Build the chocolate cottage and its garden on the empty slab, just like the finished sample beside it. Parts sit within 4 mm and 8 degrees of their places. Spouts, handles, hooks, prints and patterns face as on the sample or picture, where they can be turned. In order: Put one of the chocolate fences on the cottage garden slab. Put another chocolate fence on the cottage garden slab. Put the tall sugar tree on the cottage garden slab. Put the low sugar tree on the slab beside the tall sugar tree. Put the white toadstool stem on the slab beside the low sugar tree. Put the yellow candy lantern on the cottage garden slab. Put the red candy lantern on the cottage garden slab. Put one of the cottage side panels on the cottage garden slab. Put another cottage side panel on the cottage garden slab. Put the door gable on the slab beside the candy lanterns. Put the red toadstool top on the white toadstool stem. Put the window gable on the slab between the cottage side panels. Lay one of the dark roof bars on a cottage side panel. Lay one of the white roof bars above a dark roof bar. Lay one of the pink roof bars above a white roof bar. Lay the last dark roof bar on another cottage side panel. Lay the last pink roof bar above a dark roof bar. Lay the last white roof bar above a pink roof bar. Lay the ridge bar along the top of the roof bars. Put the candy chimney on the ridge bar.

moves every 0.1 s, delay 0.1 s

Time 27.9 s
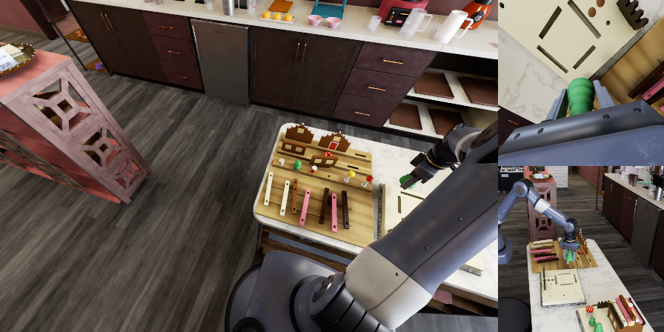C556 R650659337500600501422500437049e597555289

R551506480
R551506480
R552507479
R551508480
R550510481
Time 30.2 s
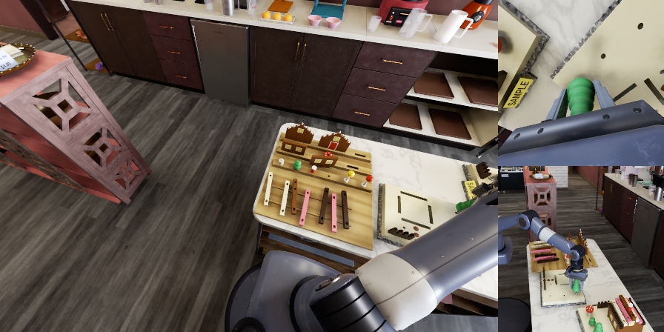C556 R697674320500600501422501437049e624589283

R499506499
R499507499
R499508500
R499507500
R499505499
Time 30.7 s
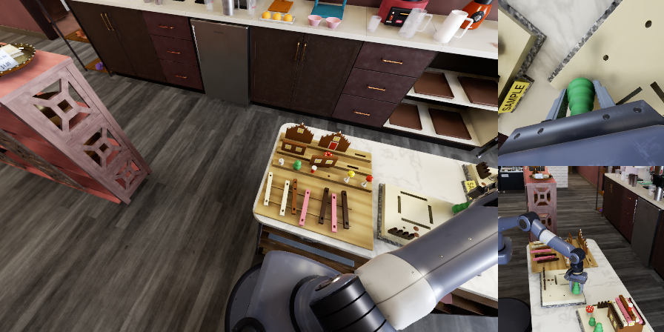C556 R697678320500600501422501437049e625592284

R499502499
hold
hold
R499500500500501500511
hold
hold
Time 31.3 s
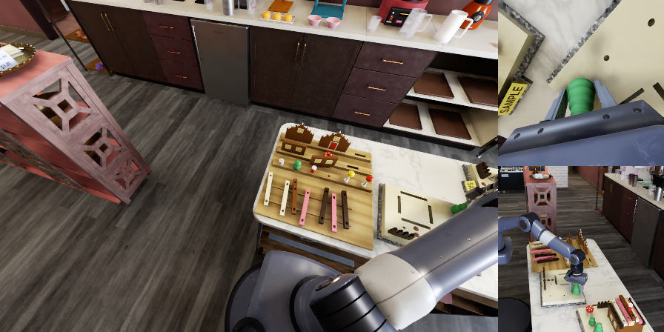C556 R696679320500600501422500438060e625592284

hold
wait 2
R500491499
R500481499
R499466499
R495456501500500500490
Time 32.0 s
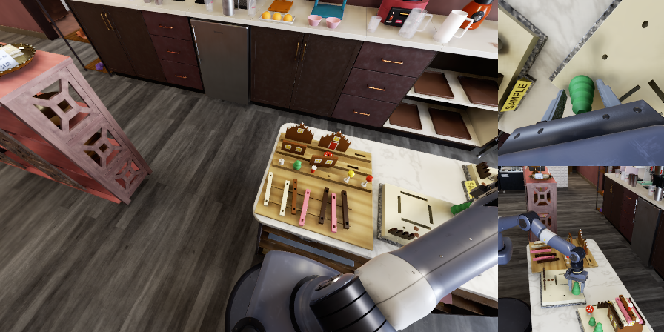C556 R697671320500600501422501438060e624588283

R484455505
R470463510
R456476515
R449491518
R447500519
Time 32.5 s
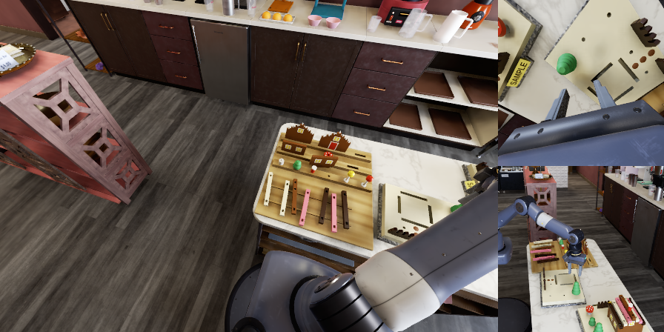C556 R679656326500600501422501438050e612567285

R446502518
R445502518500499500500
R447501519
R447501519
R446501519
